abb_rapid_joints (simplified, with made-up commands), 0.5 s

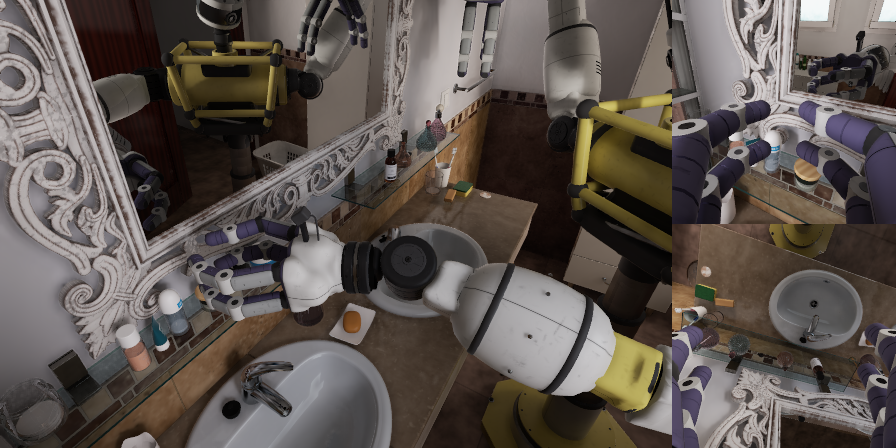R joints 11 147 25 101 -25 104 149, 377 -429 353, 0 0 -100, 52 85 0, 202, tips 29 -117 235, 29 116 235, -29 116 235, -29 -116 235. L joints 90 23 -80 71 -151 26 -30, 1149 66 165, 90 -43 -8, -43 -90 5, 34, tips 30 30 234, 29 -30 235, -29 -30 235, -29 30 234. Torso joints 624. Camera 1057 637 583, -19 -82 -54, -97 25 -4
T_ROB_R: MoveAbsJ [10.8,146.8,24.9,100.7,-25.0,103.8,148.9], v10, fine, tool0;
T_ROB_R: g_MoveTo 201.7;
T_ROB_R: Set_thumb [29.5,-116.6,234.6];
T_ROB_R: Set_index [29.5,116.4,234.7];
T_ROB_R: Set_middle [-29.5,116.4,234.7];
T_ROB_R: Set_ring [-29.5,-116.4,234.7];
T_ROB_L: MoveAbsJ [90.1,23.5,-80.3,70.7,-151.1,25.5,-30.0], v10, fine, tool0;
T_ROB_L: g_MoveTo 34.4;
T_ROB_L: Set_thumb [29.5,30.3,234.4];
T_ROB_L: Set_index [29.5,-29.7,234.6];
T_ROB_L: Set_middle [-29.5,-29.7,234.6];
T_ROB_L: Set_ring [-29.5,29.9,234.4];
Set_torso [624.1];

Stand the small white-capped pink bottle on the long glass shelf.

T_ROB_R: MoveAbsJ [10.8,146.7,24.9,100.6,-25.0,103.9,148.9], v10, fine, tool0;
T_ROB_L: MoveAbsJ [94.4,16.7,-92.7,47.8,-137.7,8.7,-34.8], v300, fine, tool0;
T_ROB_L: g_MoveTo 34.8;
T_ROB_L: Set_thumb [29.5,31.2,235.0];
T_ROB_L: Set_index [29.5,-30.0,234.7];
T_ROB_L: Set_middle [-29.5,-30.1,234.7];
T_ROB_L: Set_ring [-29.5,29.5,234.3];
Set_torso [623.2];
